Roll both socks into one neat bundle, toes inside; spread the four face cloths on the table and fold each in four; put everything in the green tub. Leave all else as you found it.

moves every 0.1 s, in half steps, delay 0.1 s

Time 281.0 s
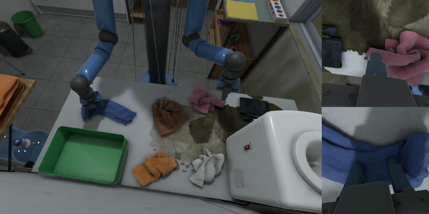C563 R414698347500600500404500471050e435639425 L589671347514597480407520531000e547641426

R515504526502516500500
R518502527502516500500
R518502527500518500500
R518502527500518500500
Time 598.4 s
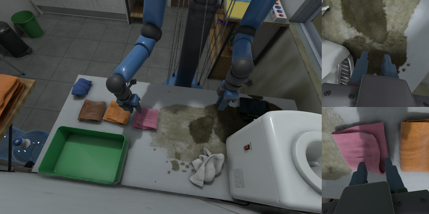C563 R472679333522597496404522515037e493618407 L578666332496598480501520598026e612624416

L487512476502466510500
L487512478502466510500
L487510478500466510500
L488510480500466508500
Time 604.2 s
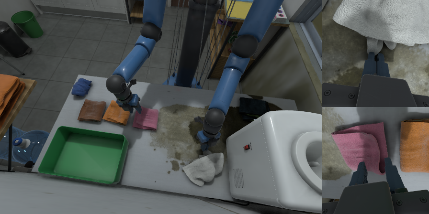C563 R472679333522597496404522515037e493618407 L560696287502594465404492472013e591609373

L497488515
L498492511
L499494506
L498496502
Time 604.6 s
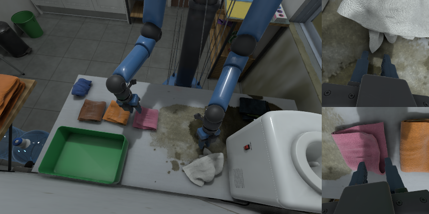C563 R472679333522597496404522515037e493618407 L560693290502594465404492472028e592612378

hold
L500500502
hold
L500500502500500500516
L503500504500504500500
L505502505500508500500
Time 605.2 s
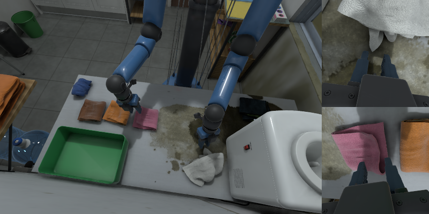C563 R472679333522597496404522515037e493618407 L560693290502594465404492472028e592612378

L506504509498512500500
L508504511498516500500
L510506510500518500500
L509508504500518500500
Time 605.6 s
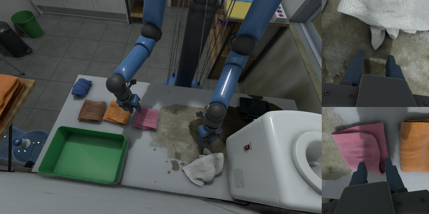C563 R472679333522597496404522515037e493618407 L561694292499594465402492481044e595614381

L507508495500514500500
L506508489500508500500
L503506483500504500500
L503504483500504500500
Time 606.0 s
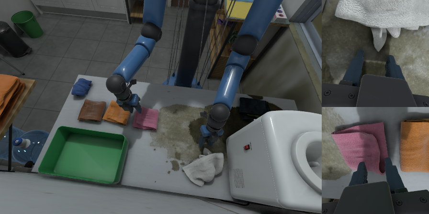C563 R472679333522597496404522515037e493618407 L563696291495594465401492492044e596613380

L503502483
L503502483
L501500485
L500500490
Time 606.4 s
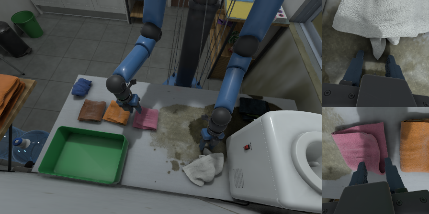C563 R472679333522597496404522515037e493618407 L563697287495594465401492493044e595612376

hold
hold
hold
hold
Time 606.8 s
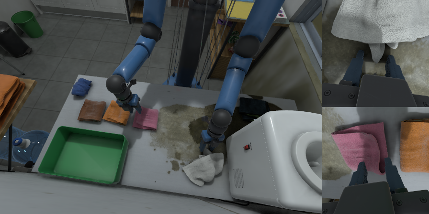C563 R472679333522597496404522515037e493618407 L563697286495594465401492493044e594611374

hold
L500500502
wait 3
L499500496
L501500494
L501500494
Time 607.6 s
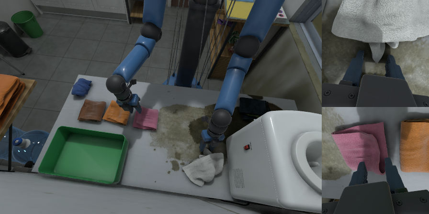C563 R472679333522597496404522515037e493618407 L563697286495594465401492493044e594610374

L501500494
hold
L500500498
hold
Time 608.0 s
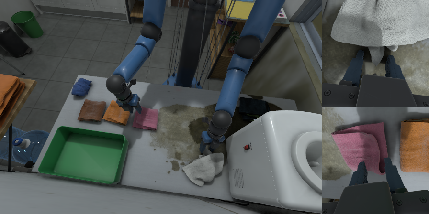C563 R472679333522597496404522515037e493618407 L563697285495594465401492493044e594609373

hold
L500498500500500500460
L500498500500500500460
L500500500500500500460
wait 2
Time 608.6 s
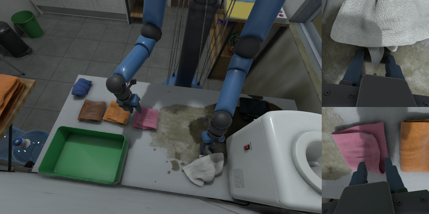C563 R472679333522597496404522515037e493618407 L563697285495594465401492493044e594609372

L500498502500500500466
hold
L500500500
hold
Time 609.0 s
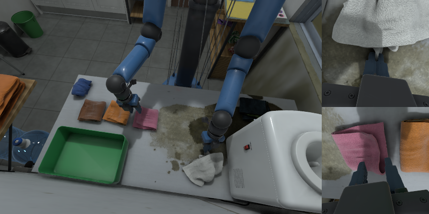C563 R472679333522597496404522515037e493618407 L563697285495594465401492493004e594609373

hold
hold
hold
hold
L498494509502500500500
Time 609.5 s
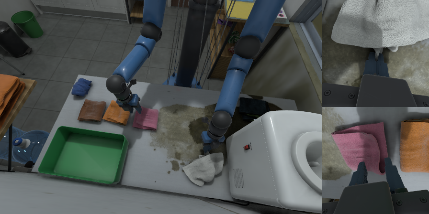C563 R472679333522597496404522515037e493618407 L563697285495594465401492493003e594609372

L498488519504500499500
L496482531504502497500
L494480540505502497500
L492482551508504498500
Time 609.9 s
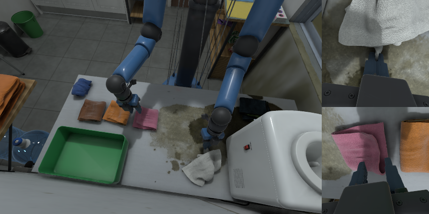C563 R472680333522597497404522515037e493618407 L562694289496594467400493494003e595612377

L493486558510506498500
L492490563512506498500
L490492565512506498500
L492492565510506498500
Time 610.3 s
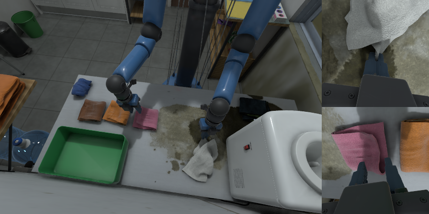C563 R472679333522597496404522515037e493618407 L561691302496597475400495497003e597616386

L492492565510506498500
L495494566510506498500
L497496568512508498500
L501498567512508498500
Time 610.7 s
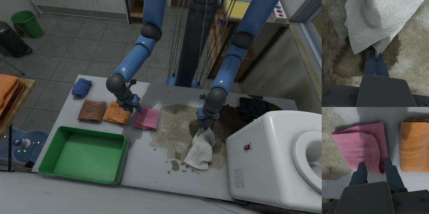C563 R472679333522597496404522515037e493618407 L559690317497598482400497501003e600620395

L505502564510508498500
L509506566510508498500
L511506565510508498500
L513506565509508496500
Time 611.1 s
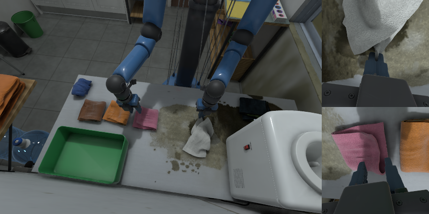C563 R472679333522597496404522515037e493618407 L561690331497599490400498507003e604622404

L513506565509508496500
L513508565510508498500
L512508563510508498500
L510504551507506496500
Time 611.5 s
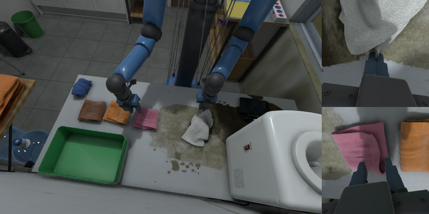C563 R472679333522597496404522515037e493618407 L564692346499600497401499513003e609623412

L507504535506504499500
L503502518
L501500506
hold
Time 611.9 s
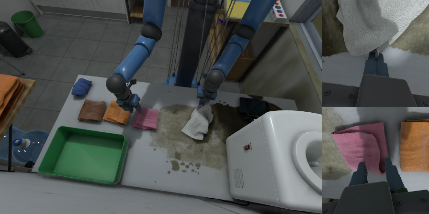C563 R472679333522597496404522515037e493618407 L565692352500600500401500515003e611624416

L500500500500502498500
hold
L500500500500500500500
hold
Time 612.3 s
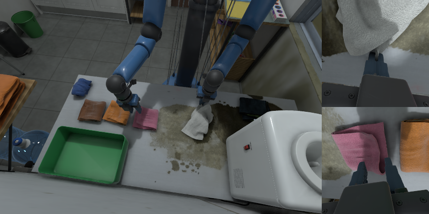C563 R472679333522597496404522515037e493618407 L565693352500600500401500516003e611624416

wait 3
L500504502
L501508504
L501510504
L501508504
